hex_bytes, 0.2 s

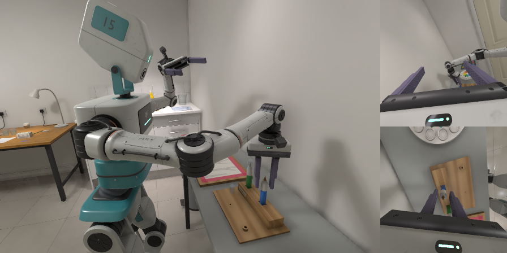R 250 397 548, 0 100 -1, -98 0 19, 38. L 11 -17 836, 58 7 -81, -77 35 -53, 128. Base. Camera 1374, -1 30 95, 100 4 0

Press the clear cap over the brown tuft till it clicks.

7FC8037FC8047FF2B1B4E800800800800800800000800800800
